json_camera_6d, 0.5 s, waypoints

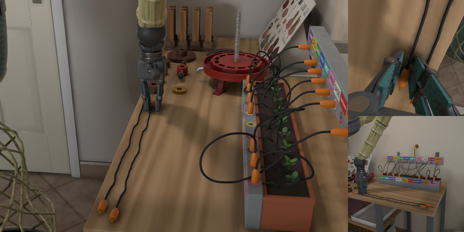R -65 -39 1476, 1 89 45, -99 -5 11, 21. Base. Camera 642, 0 -89 -45
{"arm": {"position": [-0.065, -0.039, 1.476], "rotation": [-0.115, 0.446, -0.887, -0.993, -0.047, 0.105], "gripper": 0.021}, "base": [0.000, 0.000, 0.000]}

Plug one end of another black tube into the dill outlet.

{"arm": {"position": [-0.065, -0.038, 1.476], "rotation": [-0.110, 0.438, -0.892, -0.994, -0.049, 0.099], "gripper": 0.000}, "base": [0.000, 0.000, 0.001]}
